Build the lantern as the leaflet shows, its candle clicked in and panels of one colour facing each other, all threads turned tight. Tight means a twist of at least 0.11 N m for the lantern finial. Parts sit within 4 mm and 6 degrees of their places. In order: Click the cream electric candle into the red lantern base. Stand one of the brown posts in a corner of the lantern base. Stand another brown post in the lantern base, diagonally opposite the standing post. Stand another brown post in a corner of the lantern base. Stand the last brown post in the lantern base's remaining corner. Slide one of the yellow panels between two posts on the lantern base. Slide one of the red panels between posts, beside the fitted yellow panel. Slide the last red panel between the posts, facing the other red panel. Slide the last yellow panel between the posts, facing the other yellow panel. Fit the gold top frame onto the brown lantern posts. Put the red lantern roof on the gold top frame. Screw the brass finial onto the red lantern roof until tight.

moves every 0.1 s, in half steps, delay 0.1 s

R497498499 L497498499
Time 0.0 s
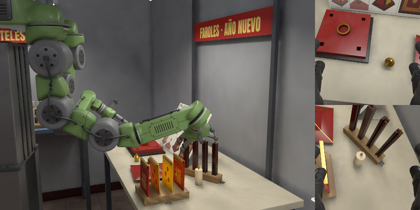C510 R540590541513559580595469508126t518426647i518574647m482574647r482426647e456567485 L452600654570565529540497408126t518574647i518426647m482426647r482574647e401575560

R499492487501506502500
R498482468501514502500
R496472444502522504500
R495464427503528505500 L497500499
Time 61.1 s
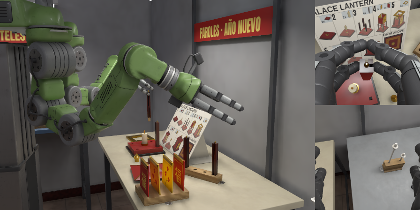C510 R542538438586550513515499401126t518426647i518574647m482574647r482426647e441556465 L486556676577564503504499400000t518505646i518492646m482483647r482515646e415552611

L435560555503482501500
L436568547502482499500
L439572544500484500500
L442574540500484500500
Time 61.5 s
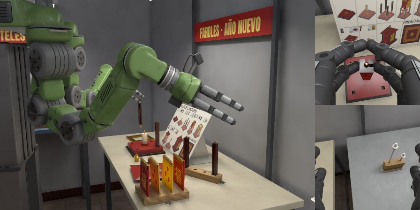C510 R542538438586550513515499401126t518426647i518574647m482574647r482426647e441556465 L473569688576564512517499401000t518505646i518492646m482483647r482515646e410557611

L447572538501484502500
L457566531501486502500
L469558523500488500500
L479550512
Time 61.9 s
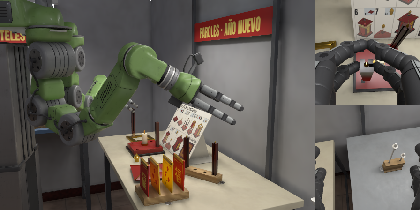C510 R542538438586550513515499401126t518426647i518574647m482574647r482426647e441556465 L463585696574564520527499404000t518505646i518492646m482483647r482515646e407563610

L487540506
L494522501
L497506499
hold
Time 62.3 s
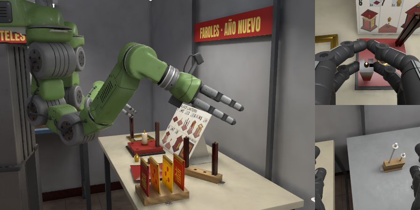C510 R542538438586550513515499401126t518426647i518574647m482574647r482426647e441556465 L461592697574564521528499404000t518505646i518492646m482483647r482515646e406566609

hold
hold
hold
Re505506496 Le502514499
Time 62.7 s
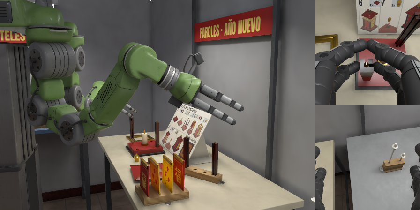C510 R542538438586550513515499401126t518426647i518574647m482574647r482426647e441556465 L461592697574564521528499404000t518505646i518492646m482483647r482515646e406566609

hold
hold
hold
hold
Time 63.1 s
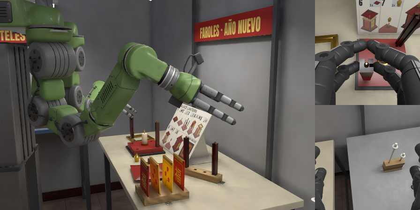C510 R542538438586550513515499401126t518426647i518574647m482574647r482426647e442557464 L461592697574564521529499404000t518505646i518492646m482483647r482515646e406567609

L500500496503500501500
L503502496504500503500
L501504497504500503500
L499504498
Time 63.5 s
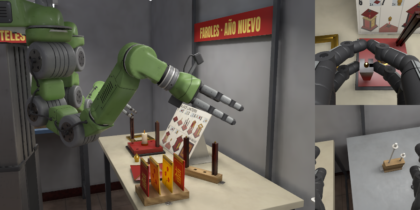C510 R542538438586550513515499401126t518426647i518574647m482574647r482426647e441557464 L461592697573565522529501404000t518505646i518492646m482483647r482515646e406567608

L499504498
L497502499
hold
hold
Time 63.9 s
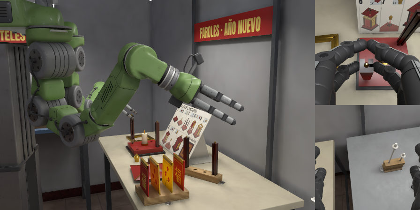C510 R542538438586550513515499401126t518426647i518574647m482574647r482426647e441557464 L461593697573565523529502404000t518505646i518492646m482483647r482515646e406567608

hold
hold
hold
hold
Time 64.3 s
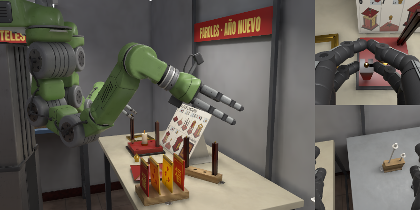C510 R542538438586550513515499401126t518426647i518574647m482574647r482426647e441557464 L461593697573565523529502404000t518505646i518492646m482483647r482515646e406567608

hold
hold
hold
L497502499
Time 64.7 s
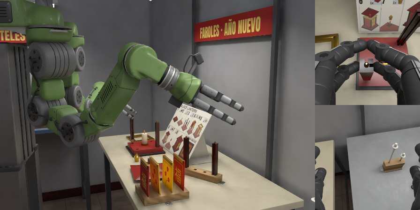C510 R542538438586550513515499401126t518426647i518574647m482574647r482426647e441557464 L461593697573565523529502404000t518505646i518492646m482483647r482515646e406567608

L499506498i500503498
L499508498
L497508499t500498499
L497510499
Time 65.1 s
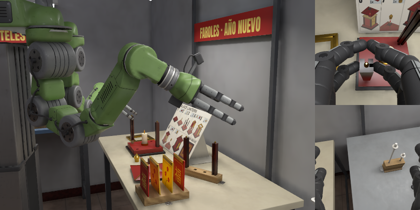C510 R542538438586550513515499401126t518426647i518574647m482574647r482426647e441557464 L462595697573565523528502404000t518505646i518492646m482483647r482515646e406568607

L497512499
L497516499
L497516499
L497516499
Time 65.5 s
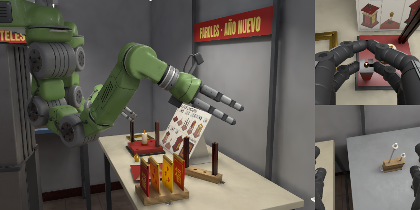C510 R542538438586550513515499401126t518426647i518574647m482574647r482426647e441557464 L461598697573565523528502404000t518505646i518492646m482483647r482515646e406569607

L497514499
hold
hold
hold
hold
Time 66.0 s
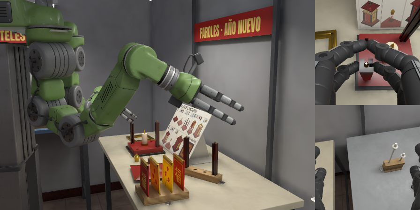C510 R542538438586550513515499401126t518426647i518574647m482574647r482426647e441557464 L461600697573565523529502404000t518505646i518492646m482483647r482515646e406569607

Lt500500499i500502499m500504498r500496499
Lt500507500i500495500m500500499r500501499
Lt500515501i500488501m500496500r500506500
Lt500516501i500486501m500495500r500507500
Li500489501r500507501
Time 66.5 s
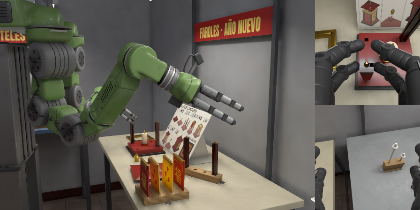C510 R542538438586550513515499401126t518426647i518574647m482574647r482426647e441557464 L461601697572565523528502404014t518515647i518485646m482481646r482518646e406569607

Li500495500r500504501
Li500498500
hold
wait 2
Re495494504 L497476495e500484496
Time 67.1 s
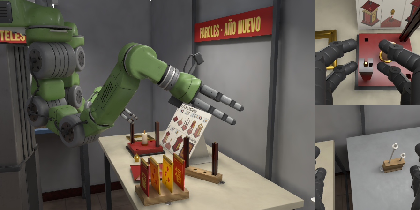C510 R542538438586550513515499401126t518426647i518574647m482574647r482426647e441557464 L461601697573565523529502404029t518523647i518478646m482477646r482523647e406569607

L499454487e502482495
L516440473500502500500e504484489
Re498502501 L537444456498506501500e508488483
L557450447500512500500
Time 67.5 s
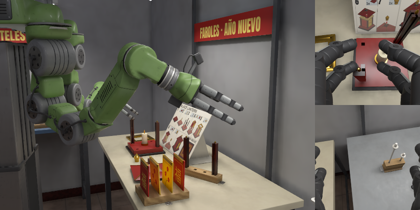C510 R542538438586550513515499401126t518426647i518574647m482574647r482426647e441556465 L464591693573565522528502404029t518523647i518478646m482477646r482523647e406567605

L571466440500516500500
L577478438499518498500
L576484436499520498500
L573486433499520498500
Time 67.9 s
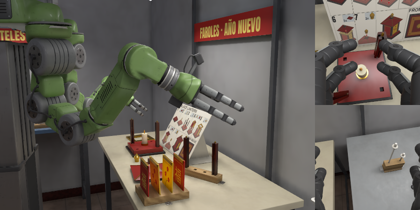C510 R542539438586550513515499401126t518426647i518574647m482574647r482426647e441556465 L479585680574565514517502401029t518523647i518478646m482477646r482523647e409565602

L571488430499520498500
L569492426499520498500
L569494426499520498500
L567496425499520498500
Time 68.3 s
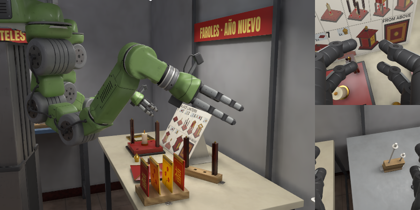C510 R542538438586550513515499401126t518426647i518574647m482574647r482426647e441556465 L495583665576565503502501400029t518523647i518478646m482477646r482523647e412565598

L564498424499520498500
L563498422500520500500
L563498422498520501500
L563498422497520499500
